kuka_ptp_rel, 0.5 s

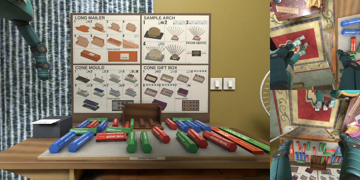R joints 131 73 -52 113 133 -115 -6, 327 -177 395, 0 0 -100, 0 100 0, 126, tips 0 -75 146, 12 74 147, -12 74 147. L joints 132 74 -84 116 -63 91 48, 411 165 255, 0 0 -100, 92 -38 0, 120, tips 0 69 145, 12 -67 147, -12 -67 147. Torso joints 421. Base. Head -9 1. Camera 191 -14 225, 99 -16 -2, -16 -99 0

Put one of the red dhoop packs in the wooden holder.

L: PTP_REL {A1 -4.34, A2 4.55, A3 -3.70, A4 6.28, A5 -5.34, A6 -5.71, A7 17.76}
L: GRIP(119.6)
